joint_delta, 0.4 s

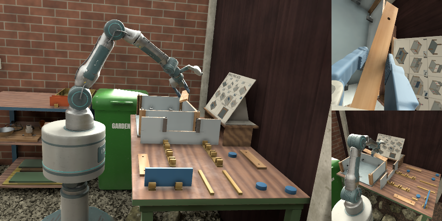R joints -20 20 103 62 26 51, 631 315 1031, 47 57 -67, 84 -5 54, 47. Torso joints 81. Base. Camera 542 -1471 1312, -2 97 -23, 100 4 7

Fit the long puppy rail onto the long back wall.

R433545498666497284495 B500500500
